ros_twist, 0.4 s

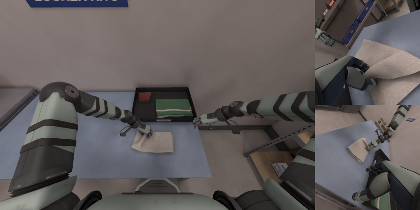R 416 -255 929, 0 0 -100, 17 99 0, 66, tips 12 0 104, 18 79 106, 3 79 105, -10 79 102. L 416 73 817, -1 -4 -100, 22 97 -4, 24, tips 13 -21 105, 18 -57 106, 3 -58 106, -11 -54 104. Base. Head 0 50. Camera 131 -1 1467, 64 0 -77, 0 -100 0

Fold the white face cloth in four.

right_twist: {linear: {x: 0.000, y: 0.000, z: 0.000}, angular: {x: 0.00, y: 0.00, z: 0.00}}
right_gripper: {position: 0.066}
right_thumb: {thumb_x: 0.000, thumb_y: 0.000, thumb_z: 0.000}
right_index: {index_x: 0.000, index_y: 0.000, index_z: 0.000}
right_middle: {middle_x: 0.000, middle_y: 0.000, middle_z: 0.000}
right_ring: {ring_x: 0.000, ring_y: 0.000, ring_z: 0.000}
left_twist: {linear: {x: 0.003, y: 0.014, z: -0.001}, angular: {x: 0.00, y: 0.00, z: 0.00}}
left_gripper: {position: 0.081}
left_thumb: {thumb_x: 0.002, thumb_y: 0.058, thumb_z: -0.014}
left_index: {index_x: -0.001, index_y: -0.064, index_z: -0.015}
left_middle: {middle_x: 0.000, middle_y: -0.065, middle_z: -0.012}
left_ring: {ring_x: 0.002, ring_y: -0.052, ring_z: -0.006}
cmd_vel: {linear: {x: 0.000, y: 0.000}, angular: {z: 0.000}}
head: {pan: 0.00, tilt: 0.00}
